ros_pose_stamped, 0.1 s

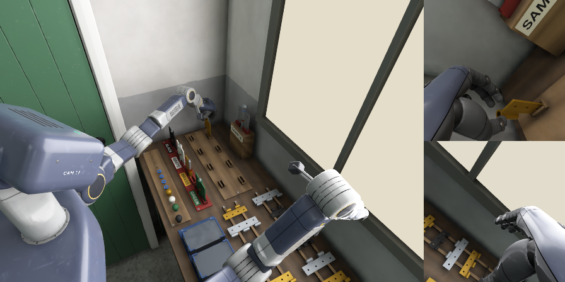R 582 -198 1170, 0 0 -100, 100 0 0, 96, tips 15 -12 123, 21 106 124, 4 106 125, -13 107 122, -28 104 102. L 691 554 990, 9 33 -94, -99 16 -4, 20, tips 15 -29 124, 24 -64 125, 6 -64 125, -10 -40 66, -22 -40 59. Base. Camera 134 -327 1749, 42 63 -66, 83 -55 0
right_pose: {position: {x: 0.5822, y: -0.1983, z: 1.1699}, orientation: {x: 0.707, y: 0.707, z: -0.002, w: 0.000}}
right_gripper: {position: 0.0960}
right_thumb: {thumb_x: 0.0150, thumb_y: -0.0120, thumb_z: 0.1231}
right_index: {index_x: 0.0211, index_y: 0.1056, index_z: 0.1242}
right_middle: {middle_x: 0.0040, middle_y: 0.1063, middle_z: 0.1253}
right_ring: {ring_x: -0.0125, ring_y: 0.1067, ring_z: 0.1216}
right_little: {little_x: -0.0281, little_y: 0.1043, little_z: 0.1022}
left_pose: {position: {x: 0.6906, y: 0.5545, z: 0.9895}, orientation: {x: -0.642, y: 0.747, z: 0.098, w: 0.142}}
left_gripper: {position: 0.0200}
left_thumb: {thumb_x: 0.0152, thumb_y: -0.0293, thumb_z: 0.1242}
left_index: {index_x: 0.0238, index_y: -0.0642, index_z: 0.1250}
left_middle: {middle_x: 0.0061, middle_y: -0.0644, middle_z: 0.1253}
left_ring: {ring_x: -0.0097, ring_y: -0.0404, ring_z: 0.0660}
left_little: {little_x: -0.0218, little_y: -0.0396, little_z: 0.0591}
base: {forward: 0.0000, left: 0.0000, turn_left: 0.000}

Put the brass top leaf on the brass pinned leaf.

right_pose: {position: {x: 0.5817, y: -0.1982, z: 1.1701}, orientation: {x: 0.707, y: 0.707, z: -0.001, w: 0.000}}
left_pose: {position: {x: 0.6997, y: 0.5545, z: 0.9881}, orientation: {x: -0.642, y: 0.746, z: 0.097, w: 0.145}}
left_gripper: {position: 0.0202}
left_thumb: {thumb_x: 0.0153, thumb_y: -0.0293, thumb_z: 0.1243}
left_index: {index_x: 0.0238, index_y: -0.0639, index_z: 0.1257}
left_middle: {middle_x: 0.0056, middle_y: -0.0643, middle_z: 0.1253}
left_ring: {ring_x: -0.0097, ring_y: -0.0404, ring_z: 0.0654}
left_little: {little_x: -0.0213, little_y: -0.0397, little_z: 0.0584}
